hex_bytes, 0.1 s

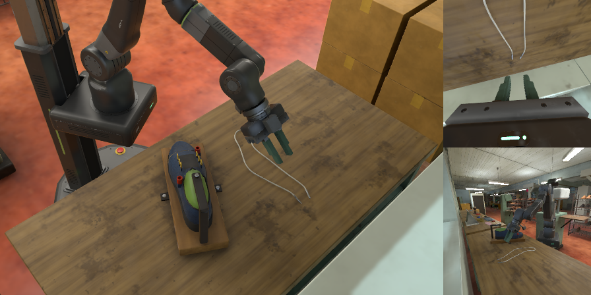R 183 823 738, 53 74 -40, 74 -17 65, 26. Camera 946, 3 74 68, 100 -3 0

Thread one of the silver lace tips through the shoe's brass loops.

8148008578438AC814C39
